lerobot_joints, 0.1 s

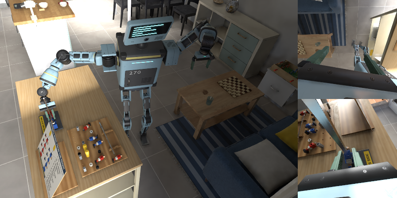R joints 98 108 -119 75 -16 41 -95, 281 -720 117, 70 18 -69, 25 -97 0, 29. L joints 14 132 25 105 137 -97 28, 334 367 513, 0 0 -100, 0 -100 0, 110. Torso joints 488. Base. Camera 1423 -359 1403, -67 23 -71, 25 97 8
{"right_j1.pos": 97.5, "right_j2.pos": 108.3, "right_j3.pos": -119.3, "right_j4.pos": 75.2, "right_j5.pos": -16.2, "right_j6.pos": 41.0, "right_j7.pos": -94.9, "right_grip.pos": 26, "left_j1.pos": 14.3, "left_j2.pos": 132.3, "left_j3.pos": 24.6, "left_j4.pos": 105.1, "left_j5.pos": 137.3, "left_j6.pos": -96.8, "left_j7.pos": 27.8, "left_grip.pos": 100, "t1.pos": 488.1, "forward.pos": 0.0, "left.pos": 0.0, "turn_left.pos": 0.0}

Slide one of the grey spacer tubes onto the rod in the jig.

{"right_j1.pos": 96.1, "right_j2.pos": 110.8, "right_j3.pos": -117.0, "right_j4.pos": 75.8, "right_j5.pos": -17.4, "right_j6.pos": 42.9, "right_j7.pos": -94.7, "right_grip.pos": 26, "left_j1.pos": 14.4, "left_j2.pos": 132.3, "left_j3.pos": 24.6, "left_j4.pos": 105.1, "left_j5.pos": 137.3, "left_j6.pos": -96.9, "left_j7.pos": 27.8, "left_grip.pos": 100, "t1.pos": 488.1, "forward.pos": 0.0, "left.pos": 0.2, "turn_left.pos": 0.0}
